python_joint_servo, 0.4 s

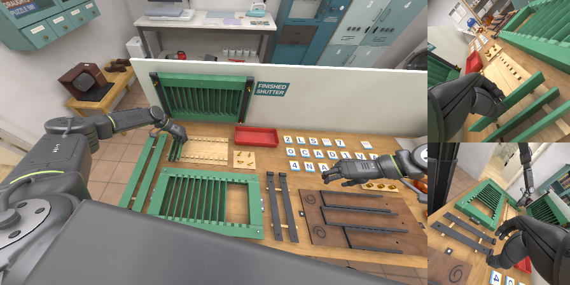R joints 102 89 -117 111 122 -64 -78, 369 -337 232, 0 0 -100, 4 100 0, 40, tips 13 13 104, 20 66 105, 5 66 105, -8 34 56, -18 33 50. L joints 63 50 -94 65 128 -52 -90, 517 283 63, 0 1 -100, -14 99 1, 3, tips 12 -31 104, 19 -46 106, 5 -46 105, -8 -34 51, -17 -33 46. Torso joints 829. Base. Camera 125 15 688, 56 13 -82, 22 -98 0
right.servo_j([1.778, 1.552, -2.038, 1.940, 2.131, -1.114, -1.366])
right.gripper.move(0.040)
right.move_thumb(0.013, 0.013, 0.104)
right.move_index(0.020, 0.066, 0.105)
right.move_middle(0.005, 0.066, 0.105)
right.move_ring(-0.008, 0.034, 0.056)
right.move_little(-0.018, 0.033, 0.050)
left.servo_j([1.105, 0.875, -1.649, 1.139, 2.229, -0.900, -1.571])
left.gripper.move(0.003)
left.move_thumb(0.012, -0.031, 0.104)
left.move_index(0.019, -0.046, 0.106)
left.move_middle(0.005, -0.046, 0.105)
left.move_ring(-0.008, -0.034, 0.051)
left.move_little(-0.017, -0.033, 0.046)
torso.move(0.829)
base.move(0.000, 0.000, 0.000)

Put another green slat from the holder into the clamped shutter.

right.servo_j([1.777, 1.550, -2.039, 1.937, 2.132, -1.111, -1.369])
right.move_middle(0.005, 0.066, 0.106)
right.move_little(-0.017, 0.033, 0.050)
left.servo_j([1.311, 0.936, -1.862, 1.605, 1.890, -0.731, -1.018])
left.gripper.move(0.000)
left.move_thumb(0.014, -0.043, 0.101)
left.move_index(0.018, -0.040, 0.103)
left.move_middle(0.005, -0.041, 0.102)
left.move_ring(-0.008, -0.034, 0.049)
left.move_little(-0.017, -0.033, 0.044)
torso.move(0.830)
